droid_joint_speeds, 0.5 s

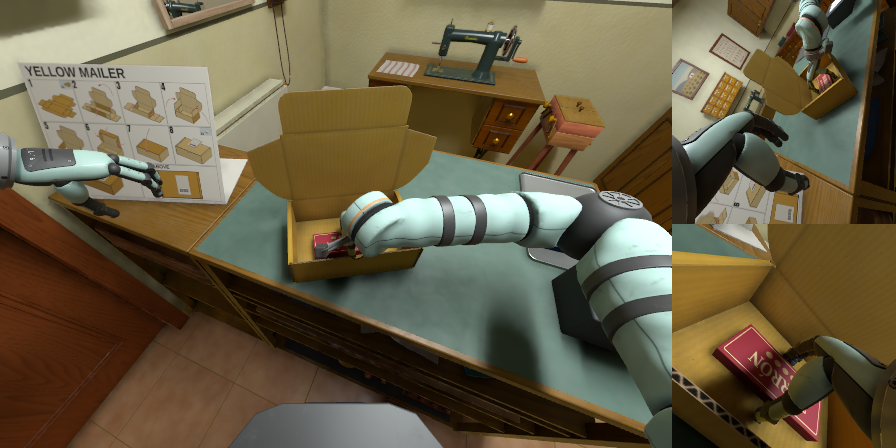R joints 82 42 -73 118 74 -104 119, 478 -27 15, 0 0 -100, 99 13 0, 72, tips 12 -2 105, 17 83 105, 3 83 105. L joints 11 89 22 123 128 -72 -1, 430 304 192, 24 -5 -97, -55 82 -18, 52, tips 12 -7 105, 18 -71 105, 4 -72 105. Torso joints 196. Base. Head 0 40. Camera 172 1 451, 63 0 -77, 0 -100 0

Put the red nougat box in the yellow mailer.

[0.04, 0.01, 0.02, 0.02, 0.06, -0.02, 0.01, 0.08, 0.000, 0.000, 0.000, 0.000, -0.002, 0.000, 0.000, 0.003, 0.000, 0.00, 0.00, 0.00, 0.00, 0.00, 0.00, 0.00, 0.34, 0.000, 0.000, 0.000, 0.000, 0.000, 0.000, 0.000, 0.000, 0.000, 0.000, 0.000, 0.000, 0.000, 0.00, 0.00]
